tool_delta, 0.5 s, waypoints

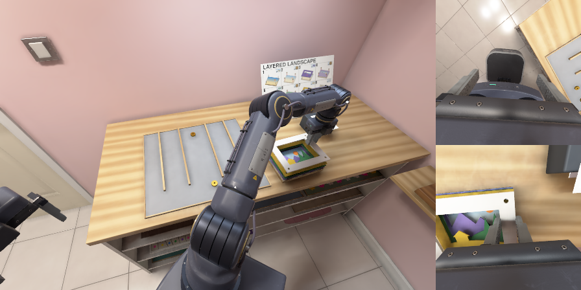R 407 600 568, -1 100 0, 95 1 32, 27. L -362 400 104, 0 100 0, 43 0 90, 110. Base. Head -64 48. Camera 692, 0 74 67, 100 0 0

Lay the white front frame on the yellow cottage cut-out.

R500501508499500500473 L500500500500500500500 B500500500 E501500
